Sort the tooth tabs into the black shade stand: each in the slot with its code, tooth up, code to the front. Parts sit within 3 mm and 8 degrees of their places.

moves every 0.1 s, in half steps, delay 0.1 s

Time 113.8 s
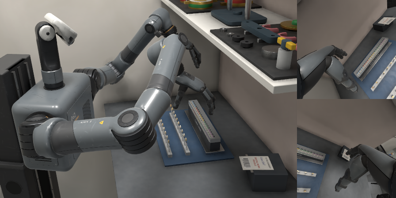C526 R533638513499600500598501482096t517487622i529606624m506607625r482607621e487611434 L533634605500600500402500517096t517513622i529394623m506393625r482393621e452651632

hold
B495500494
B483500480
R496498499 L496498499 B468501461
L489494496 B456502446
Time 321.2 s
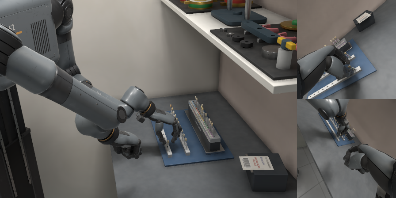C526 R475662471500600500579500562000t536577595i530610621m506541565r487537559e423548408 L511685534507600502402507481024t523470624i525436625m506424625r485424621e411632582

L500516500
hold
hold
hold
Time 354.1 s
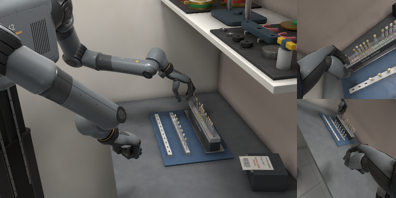C526 R475662471500600500579500562000t536577595i530610621m506541565r487537559e423548408 L529670593505600501402505480024t523471624i525436625m506424625r485424621e417620608

L463540456
L476526470
L487512486
hold
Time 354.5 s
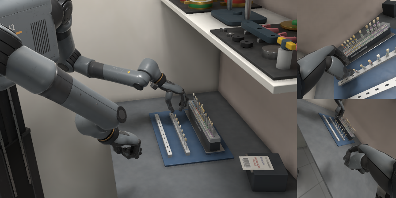C526 R475662471500600500579500562000t536577595i530610621m506541565r487537559e423548408 L522676585504600501402505480024t523471624i525436625m506424625r485424621e410623603

hold
hold
hold
L500512500
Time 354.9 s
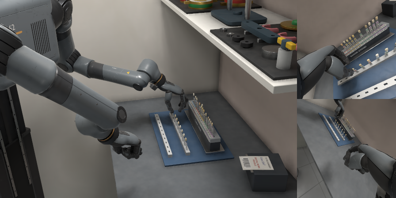C526 R475662471500600500579500562000t536577595i530610621m506541565r487537559e423548408 L522677584504600501402504480024t523471624i525436625m506424625r485424621e409623603

L500524498
L500536498
L500542500
L500538500
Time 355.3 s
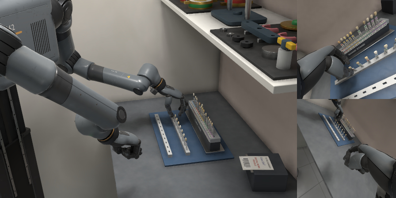C526 R475662471500600500579500562000t536577595i530610621m506541565r487537559e423548408 L522683584504600501402504480024t523471624i525436625m506424625r485424621e409624601

L500530500
L500516500
L500504500
hold
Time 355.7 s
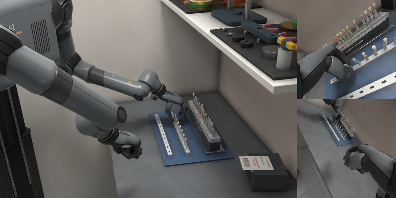C526 R475662471500600500579500562000t536577595i530610621m506541565r487537559e423548408 L522688584504600501402504480024t523471624i525436625m506424625r485424621e410625599

hold
Lt501486498i499508499
hold
Li499509499
Lt500496499i499508498
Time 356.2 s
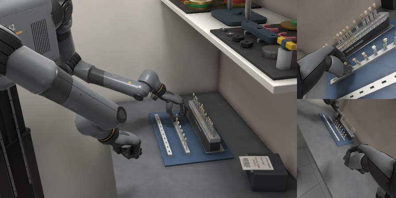C526 R475662471500600500579500562000t536577595i530610621m506541565r487537559e423548408 L522688584504600501402504480010t524459623i524443624m506424625r485424621e410625599

Lt499495499i499510497
Lt499492498i499512495
Lt500488496i499513494
Lt501486494i499513494
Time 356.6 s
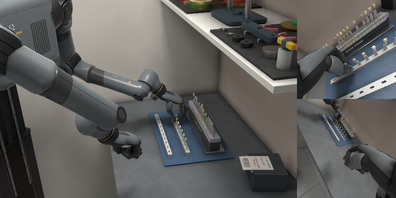C526 R475662471500600500579500562000t536577595i530610621m506541565r487537559e423548408 L522688584504600501402504480008t523460624i524446624m506424625r485424621e410625599

hold
Lt502485494
hold
hold
L500482500
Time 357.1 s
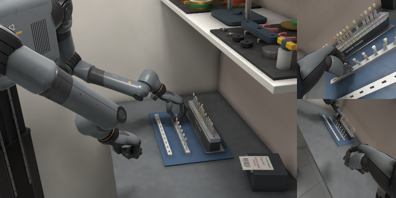C526 R475662471500600500579500562000t536577595i530610621m506541565r487537559e423548408 L522688584504600501402504480008t523459623i524446624m506424625r485424621e410625599

L500460500
L498432500
L501412504e504482532
L521410514
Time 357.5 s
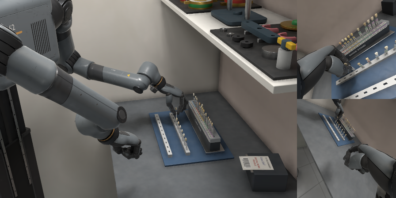C526 R475662471500600500579500562000t536577595i530610621m506541565r487537559e423548408 L522677584504600501402505480008t523459623i524446624m506424625r485424621e409624602

L544424524
L568456533
L583486538500500502500
L580498531
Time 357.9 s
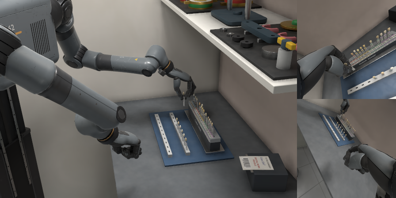C526 R475662471500600500579500562000t536577595i530610621m506541565r487537559e423548408 L533664590504600501402504480008t523459623i524446624m506424625r485424621e418620607

L563502518
L545514509
L531524504
L517522503
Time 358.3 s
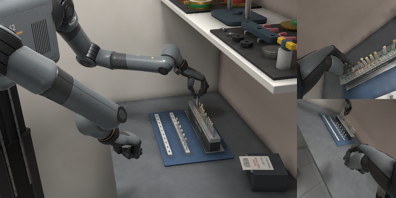C526 R475662471500600500579500562000t536577595i530610621m506541565r487537559e423548408 L546666594503600501402503480008t523459623i524446624m506424625r485424621e431619606

L506518501
L500512500
hold
hold
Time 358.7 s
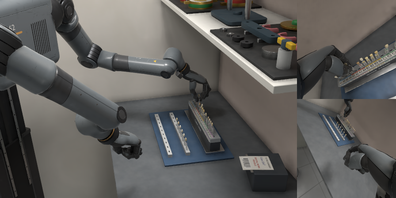C526 R475662471500600500579500562000t536577595i530610621m506541565r487537559e423548408 L547670594504600501402504480008t523459623i524446624m506424625r485424621e433620604

hold
hold
hold
L498504500
L498508500
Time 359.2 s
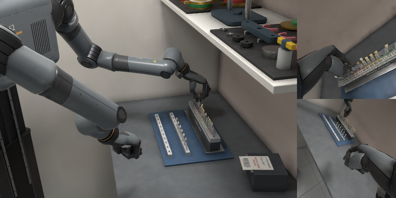C526 R475662471500600500579500562000t536577595i530610621m506541565r487537559e423548408 L547670594504600501402504480008t523459623i524446624m506424625r485424621e433620604

L498512500
L500512498
L500510500
L500510500
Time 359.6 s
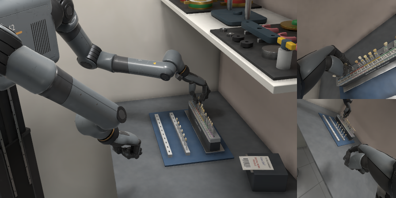C526 R475662471500600500579500562000t536577595i530610621m506541565r487537559e423548408 L547672594504600501402504480008t523459623i524446624m506424625r485424621e433620604

L500510500
L500510500
L500512500
L500512500
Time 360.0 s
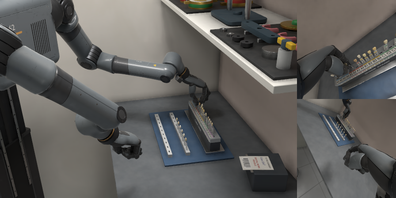C526 R475662471500600500579500562000t536577595i530610621m506541565r487537559e423548408 L547675594504600501402504480008t523459623i524446624m506424625r485424621e433621603

L500508500
hold
hold
L500502500t501515501i501494500
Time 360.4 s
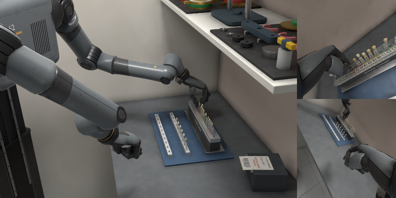C526 R475662471500600500579500562000t536577595i530610621m506541565r487537559e423548408 L547676594504600501402504480008t523459623i524446624m506424625r485424621e433621602

Lt502515500
Lt503515500i501494500
Lt500509500i501493500
Lt498500501i500495501
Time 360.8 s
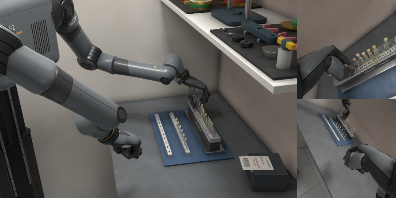C526 R475662471500600500579500562000t536577595i530610621m506541565r487537559e423548408 L547676594504600501402504480025t526474623i525440623m506424625r485424621e433621602

Lt498496501
hold
Lt500497500
hold
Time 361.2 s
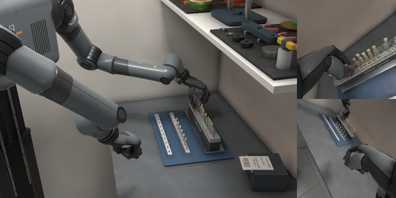C526 R475662471500600500579500562000t536577595i530610621m506541565r487537559e423548408 L547676594504600501402504480025t524471624i525435624m506424625r485424621e433621602

hold
L500480500
L495458497
L481442487
L465440476
